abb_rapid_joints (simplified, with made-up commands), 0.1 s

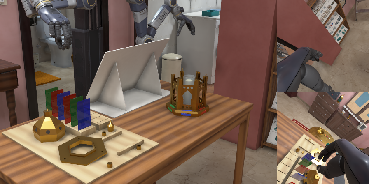R joints 85 89 -68 48 99 -70 -36, 457 -673 311, 11 -1 -99, 99 -7 11, 14, tips 15 33 125, 23 61 126, 6 61 126, -10 40 66, -21 40 59. L joints 79 20 -11 119 9 -102 -3, 243 548 172, 0 0 -100, -50 -86 0, 96, tips 15 12 123, 21 -106 124, 4 -106 125, -13 -107 122, -28 -104 102. Torso joints 608. Base. Camera 1395 -1450 553, -58 75 -33, 79 61 1
T_ROB_R: MoveAbsJ [85.4,89.2,-67.6,48.5,99.1,-70.3,-36.1], v10, fine, tool0;
T_ROB_R: g_MoveTo 13.6;
T_ROB_R: Set_thumb [15.0,32.6,124.7];
T_ROB_R: Set_index [23.4,61.1,125.7];
T_ROB_R: Set_middle [6.4,61.3,125.6];
T_ROB_R: Set_ring [-9.6,40.0,65.9];
T_ROB_R: Set_little [-20.9,39.5,59.4];
T_ROB_L: MoveAbsJ [78.9,20.0,-10.5,119.1,8.6,-101.8,-3.5], v10, fine, tool0;
T_ROB_L: g_MoveTo 96.0;
T_ROB_L: Set_thumb [15.1,12.0,123.1];
T_ROB_L: Set_index [21.1,-105.7,124.2];
T_ROB_L: Set_middle [4.0,-106.2,125.3];
T_ROB_L: Set_ring [-12.5,-106.9,121.5];
T_ROB_L: Set_little [-28.1,-104.4,102.2];
Set_torso [608.4];
Set_base [0.0,0.0,0.0];

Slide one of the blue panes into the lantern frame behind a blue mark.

T_ROB_R: MoveAbsJ [86.1,82.7,-68.9,48.5,96.7,-65.9,-40.1], v400, fine, tool0;
T_ROB_R: g_MoveTo 13.5;
T_ROB_R: Set_thumb [15.1,32.7,124.7];
T_ROB_R: Set_index [23.4,61.8,125.7];
T_ROB_R: Set_middle [6.4,61.8,125.6];
T_ROB_R: Set_ring [-9.7,40.4,65.8];
T_ROB_R: Set_little [-20.7,39.6,59.5];
